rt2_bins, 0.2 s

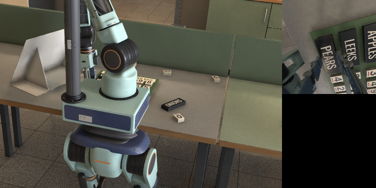R 243 193 61, -7 -15 -99, 100 1 -7, 43. Base. Camera -1236 -390 850, 87 21 -45, 26 -96 6

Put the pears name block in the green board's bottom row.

0 128 127 121 128 129 128 193 128 128 128
